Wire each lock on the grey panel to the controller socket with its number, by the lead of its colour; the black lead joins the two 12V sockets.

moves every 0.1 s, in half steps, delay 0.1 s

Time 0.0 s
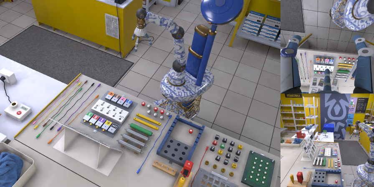C547 R518809662500600500563500422142t500418647i571541647m429541647e587787671

hold
R500496500
R500490500e500490500
R500478500e502476501
R500468500e502464501
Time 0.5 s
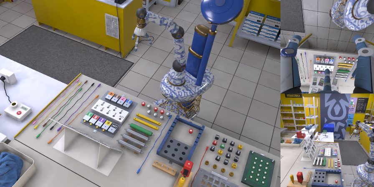C547 R518806662500600500563500422142t500418647i571541647m429541647e587785671

R500458500e500460500
R500450500e494458498
R500446500e493458497
R500450500e494458498
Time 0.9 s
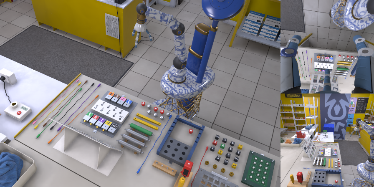C547 R518796662500600500563500422142t500418647i571541647m429541647e586777671

R500458500e500458500
R500460500e502458501
R500456500e500458500
R500458500e500458500
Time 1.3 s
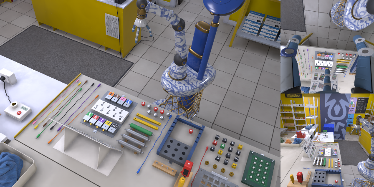C547 R518788662500600500563500422142t500418647i571541647m429541647e586770671

R500458500e500458500
R500458500e500458500
R500460500e502458501
R500458500e500458500
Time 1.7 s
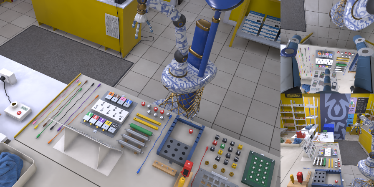C547 R518780662500600500563500422142t500418647i571541647m429541647e586761671

R500460500e502458501
R500460500e500458500
R499458502e500458500
R500456500e498458499
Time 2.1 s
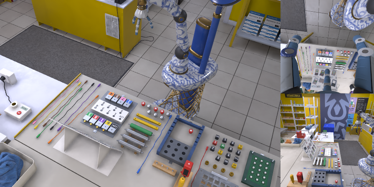C547 R518770662500600500563500422142t500418647i571541647m429541647e586750671

R500458500e500456500
R500458500e500458500
R500458500e500458500
R500458500e500458500
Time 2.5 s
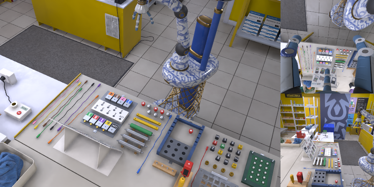C547 R518761662500600500563500422142t500418647i571541647m429541647e586742671

R500464500e504458501
R500470500e509456504
R500482500e507470503
hold
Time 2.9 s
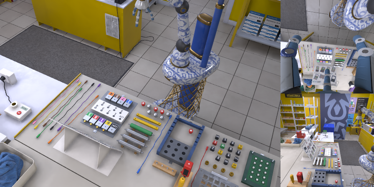C547 R518755662500600500563500422142t500418647i571541647m429541647e587735671

hold
hold
hold
hold
B502498501
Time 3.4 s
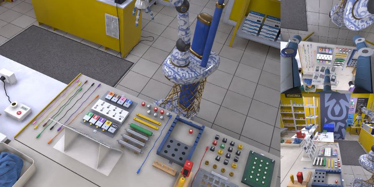C547 R518755662500600500563500422142t500418647i571541647m429541647e587733671

B505493504
B510486507
B515479511
B520473514
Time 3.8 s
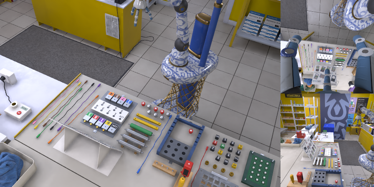C547 R513755662500600500564500423142t500418647i571541647m429541647e582733672

B525468518
B529462521
B533457523
B536453525
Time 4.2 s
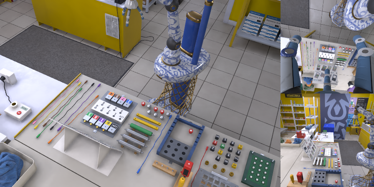C547 R496755660500600500568500427142t500418647i571541647m429541647e564733675

B539449527
B542446529
B544444531
B545443532
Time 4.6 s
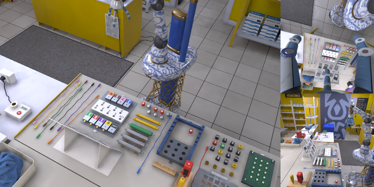C547 R471755657500600500574500433142t500418647i571541647m429541647e538733677

B546441532
B546441532
B545442531
B543443531
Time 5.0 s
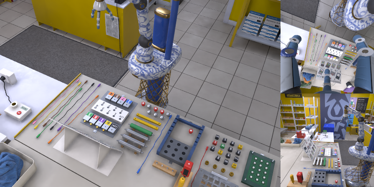C547 R447755652500600500579500439142t500418647i571541647m429541647e516733677

B542445530
B540448528
B538451526
B534456524
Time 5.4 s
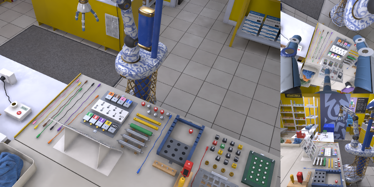C547 R420755643500600500585500447142t500418647i571541647m429541647e483733675

B530461521
B526466518
B521471515
B517477512
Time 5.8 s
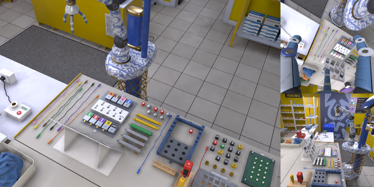C547 R406755637500600500587500451142t500418647i571541647m429541647e469733672

B512484509
B507491505
hold
hold
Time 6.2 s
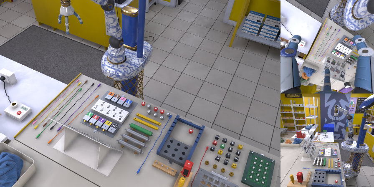C547 R400755635500600500588500453142t500418647i571541647m429541647e460733671

hold
hold
hold
hold
R503508497501504503500t500502500i499499500m501499500
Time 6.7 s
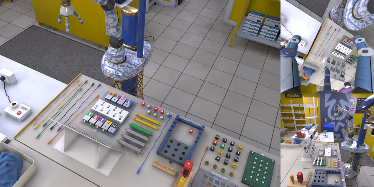C547 R400755635500600500588500453142t500418647i571541647m429541647e460733671

R506520491501510503500t500507500i494497500m506497500
R509528488503514503500t500512500i490494500m510494500
R508534484504516506500t500511500i490495500m510495500
R512540481503520508500t500508499i491495499m509495499
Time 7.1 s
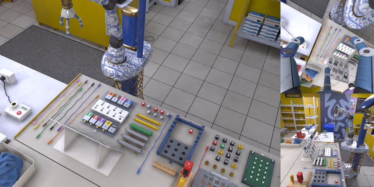C547 R402760633497600502584503445124t500430647i561535647m439535647e463733673

R512544479503522508500t500506500i491495500m509495500
R514550480506524507500t500505500i491494500m509494500
R514554475506526507500t500506500i490494500m510494500
R514556475508528507500t500507500i490494500m510494500
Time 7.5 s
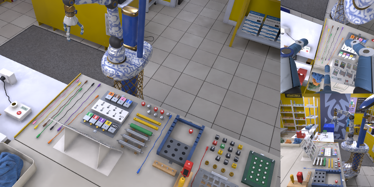C547 R404771628493599507573510432102t500438647i550529647m450529647e466732676

R516554476508528507500t500508500i490494500m510494500
R517556474508528507500t500508500i490494500m510494500
R514556475508528507500t500508500i490494500m510494500
R514556475509526506500t500508500i489494500m511494500
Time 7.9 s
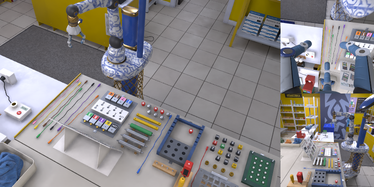C547 R407783623490598515556518419077t500448647i538521647m462521647e467732675

R514554475509526506500t500509500i489494500m511494500
R514554475507526505500t500512500i489494500m511494500
R514556475509528506500t500512500i489494500m511494500
R514556475509528504500t500512500i489494500m511494500
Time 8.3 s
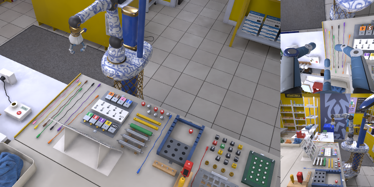C547 R410794619490597523539526411048t500461647i525514647m475514647e465733669

R515556474509528504500t500512500i489493500m511493500
R514556475510528502500t500512500i495497500m505497500
R514556475510528502500t500513499i495497499m505497499
R512556475508526501500t500512500
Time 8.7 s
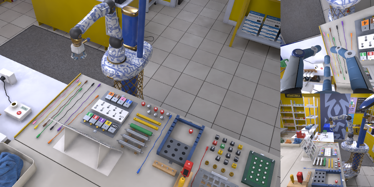C547 R413805614493595532522532408025t500475647i516509647m484509647e463734663

R512556475508526501500t500507497i487492494m513493494
R514556475510528502500t500501500i499499500m501499500
R514556475510528502500t500501500i499500500m501499500
R512556475509528499500t500513495i488493492m512493492
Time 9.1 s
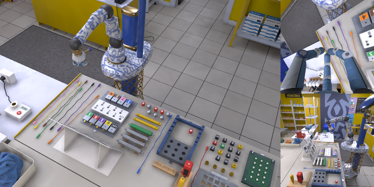C547 R416818608499592540501540408011t500483646i510506645m490506645e458739650

R511556477509526499500t500500501i503502501m497502501
R513558477509526499500t500501500i499500500m501500500
R513558477509528499500t500496503i506505504m494505504
R513556477510528497500
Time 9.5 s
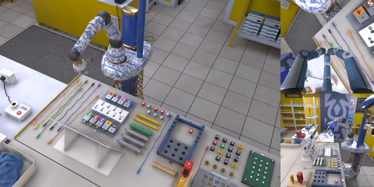C547 R419828604507589545486546412006t500487645i508505644m492505644e455743642

R511556477510526497500i504502502
R513558477508526497500
R513558477508526497500m499500500
R512558479508528497500
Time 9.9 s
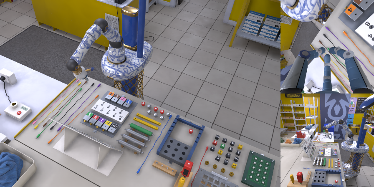C547 R422840599518585549470552420013t500485647i512507647m488508647e451751631

R512558479508526497500
R512560479509526495500
R512560479509526495500
R512560479507526494500
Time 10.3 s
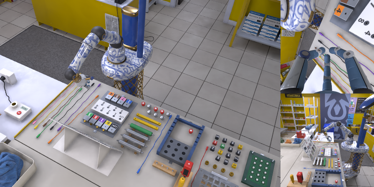C547 R425853595530581550458559431014t500485647i513507647m487507647e447761623

R514560482506526496500
R513562484506524496500
R513560484505522493500
R513558488504520495500
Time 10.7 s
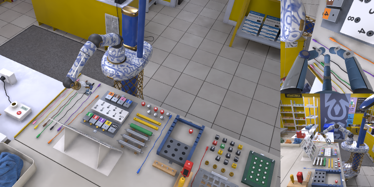C547 R428867590544576548448565444014t500485647i513507647m487507647e441774615

R512552492503518497500
R511546498501512496500e495530485
R510538502499506497500
R507530503
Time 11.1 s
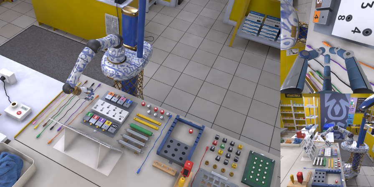C547 R431876589550574545445567450014t500485647i513507647m487507647e439779613

R507524505
R503514503
hold
hold
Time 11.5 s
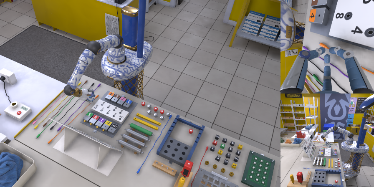C547 R432880590550574545445567450014t500485647i513507647m487507647e439782611

hold
R503502503500502500500
R509504506
R510504506500502500500
R509504506
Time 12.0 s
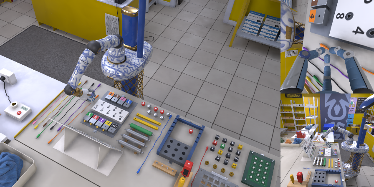C547 R433881591550574544444567451014t500485647i513507647m487507647e439781612

R507506505
R505508504
R505510504
R504510506
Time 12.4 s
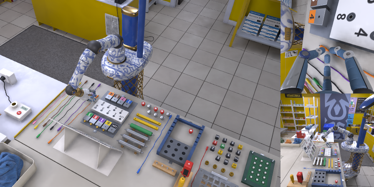C547 R434882592550574544444567451014t500485647i513507647m487507647e440781611

R505508504
R501508503
R500506500
R500506500
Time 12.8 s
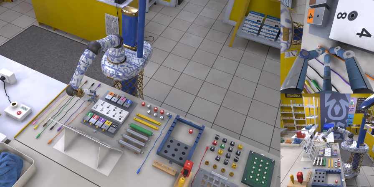C547 R435884592550574544444567451014t500485647i513507647m487507647e440782611

R500506500
R500506500
R500506500
R500506500
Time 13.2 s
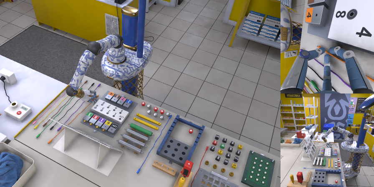C547 R435885592550574544444567451013t500485647i512506646m487506646e439782611

R500498500
Rm500502501
hold
hold
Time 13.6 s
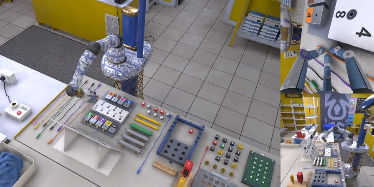C547 R435885592550574544444567451013t500485647i513507647m487507647e439782611

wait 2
R499500502t500504500i497498500m503498500
R500500504t500506500i495498500m505497500
R500502504t500506500i495497500
R499504502t500506500i495497500m505497500
R500506500t500506500i495497500m505497500
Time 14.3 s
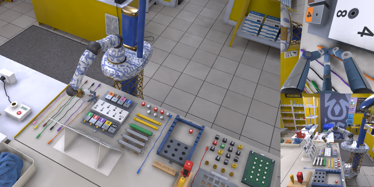C547 R435886593550574544444567451002t500492647i508504647m491504647e439782611

R500506500t500506499i494497499m506498499
Rt500508499i493498499m507498499
Rt500503498i492497499m508498499
R502496501t500508496i491497496m509497496
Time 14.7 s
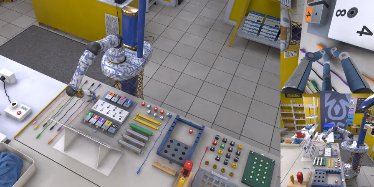C547 R434886592550574544444567451000t500493649i507502649m492502649e439782611

R504486501t500512494i488495493m513495493
R502472501i486494492m514494492
R500462500t500513494i485492491m515493491
R500458500t500513493i485491490m516492490
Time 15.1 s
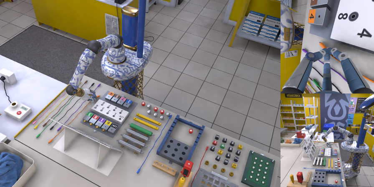C547 R435882593550575544444567451000t500494648i506504649m493503649e440780612

R500460500t500514493i484491489m517491489
R500474500t500515492i482490488m518490488
Rm519489487
Rt500515492i482489488
